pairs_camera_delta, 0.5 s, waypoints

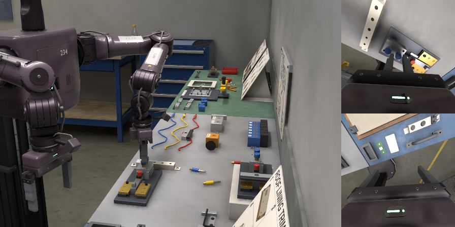R -287 193 972, 0 95 31, -43 28 -86, 110. L -97 158 1458, 0 95 31, 25 30 -92, 23. Base. Camera 694, -1 -95 -31

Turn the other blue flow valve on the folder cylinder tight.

R: position x=+0 y=+0 z=+0 rotation rx=+0.0 ry=+0.0 rz=+0.0 | L: position x=+0 y=+5 z=+1 rotation rx=-0.2 ry=-47.6 rz=-15.5 | base forward=+0 left=+0 turn_left=+0.0
